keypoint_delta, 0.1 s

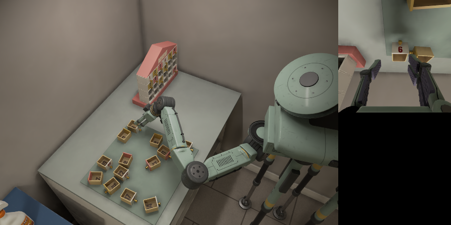R -160 1155 930, -54 80 27, -44 0 -90, 64. Base. Camera 1255, -1 76 65, 100 1 0

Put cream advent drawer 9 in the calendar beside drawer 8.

R492506485497498500499498500 B500500500
